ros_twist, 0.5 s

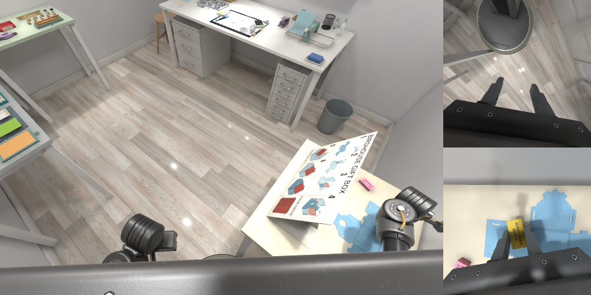R 272 -640 53, -14 -30 -94, -90 44 -1, 29. L 228 179 116, 0 0 -100, -1 100 0, 56. Base. Camera 122 -3 829, 56 -2 -83, -4 -100 0

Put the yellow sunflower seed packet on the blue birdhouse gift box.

right_twist: {linear: {x: -0.094, y: 0.148, z: -0.005}, angular: {x: 0.00, y: 0.00, z: -0.51}}
right_gripper: {position: 0.027}
left_twist: {linear: {x: 0.000, y: 0.000, z: 0.000}, angular: {x: 0.00, y: 0.00, z: 0.00}}
left_gripper: {position: 0.056}
cmd_vel: {linear: {x: 0.000, y: 0.000}, angular: {z: 0.000}}
